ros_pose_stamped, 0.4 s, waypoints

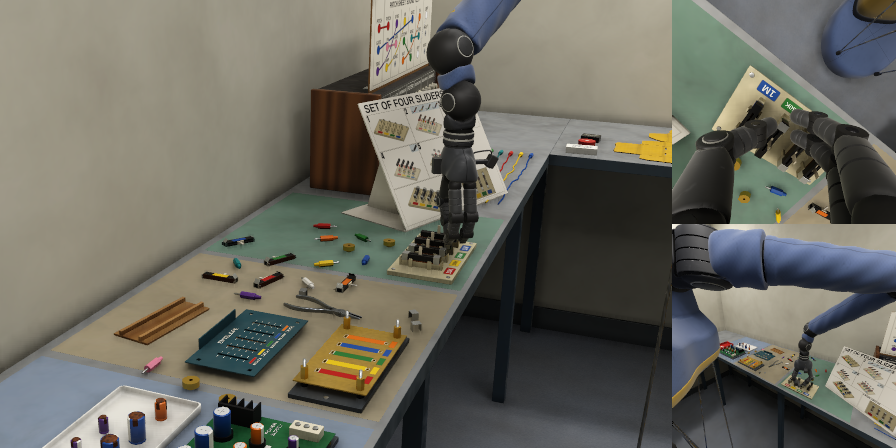R 368 -550 908, 0 1 -100, -3 100 1, 16, tips 0 -20 176, 15 17 177, -15 20 178. Base. Camera 902 998 1465, -18 -93 -32, -98 18 2
pose: {position: {x: 0.3678, y: -0.5501, z: 0.9085}, orientation: {x: 0.016, y: -1.000, z: -0.006, w: 0.001}}
gripper: {position: 0.0162}
thumb: {thumb_x: 0.0000, thumb_y: -0.0203, thumb_z: 0.1764}
index: {index_x: 0.0152, index_y: 0.0173, index_z: 0.1773}
middle: {middle_x: -0.0152, middle_y: 0.0196, middle_z: 0.1785}
base: {forward: 0.0000, left: 0.0000, turn_left: 0.000}

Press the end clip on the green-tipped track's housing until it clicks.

pose: {position: {x: 0.3673, y: -0.5380, z: 0.9109}, orientation: {x: 0.132, y: -0.990, z: 0.039, w: -0.011}}
gripper: {position: 0.0179}
index: {index_x: 0.0152, index_y: 0.0187, index_z: 0.1777}
middle: {middle_x: -0.0152, middle_y: 0.0194, middle_z: 0.1782}
base: {forward: 0.0000, left: 0.0000, turn_left: -0.001}
